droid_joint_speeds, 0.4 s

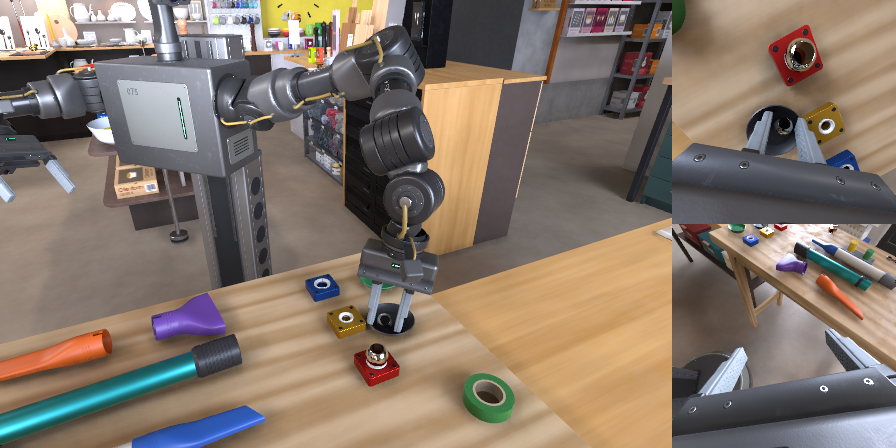R joints 86 29 -63 121 -65 0 -98, 469 4 157, 13 74 -66, 96 7 26, 110. L joints -35 114 7 76 -54 32 -79, 446 681 24, 16 -11 -98, 8 -99 12, 33. Torso joints 623. Camera 933 780 458, -83 -31 -47, -35 94 0

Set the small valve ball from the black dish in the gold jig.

[0.00, 0.00, 0.00, 0.00, 0.00, 0.00, 0.00, 0.00, -0.01, 0.00, 0.00, -0.01, 0.01, 0.01, 0.00, 0.84, 0.000]
